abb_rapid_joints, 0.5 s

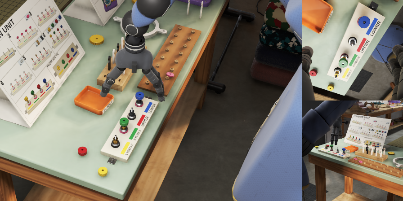R joints 130 10 -109 117 -61 29 -18, 567 109 990, 0 0 -100, -81 -58 0, 152, tips 0 -92 177, 15 90 178, -15 90 178. Torso joints 544. Base. Camera -86 1071 2071, 37 -62 -69, -82 -56 6
MoveAbsJ [129.7,10.3,-109.1,117.4,-61.5,29.4,-17.6], vmax, fine, tool0;
g_MoveTo 152.3;
Set_thumb [0.0,-91.7,176.9];
Set_index [15.2,89.9,178.0];
Set_middle [-15.2,90.0,178.1];
Set_torso [544.2];
Set_base [0.0,0.0,0.0];

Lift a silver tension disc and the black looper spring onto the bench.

MoveAbsJ [126.9,9.6,-110.2,118.1,-60.8,25.9,-17.0], vmax, fine, tool0;
g_MoveTo 120.5;
Set_thumb [0.0,-73.6,177.2];
Set_index [15.2,67.3,178.4];
Set_middle [-15.2,67.4,178.6];
Set_base [0.1,0.0,0.0];
